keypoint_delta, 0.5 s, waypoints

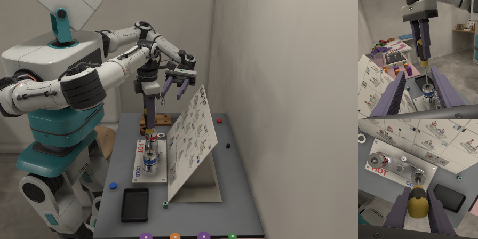R -87 590 920, 1 100 0, 31 0 -95, 32. L -16 573 1092, -29 13 -95, -96 0 29, 52. Base. Camera 840, 2 53 85, 100 -3 0

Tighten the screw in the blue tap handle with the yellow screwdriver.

R500503498517500470480500530 L500500500501500500501500500 B500500500
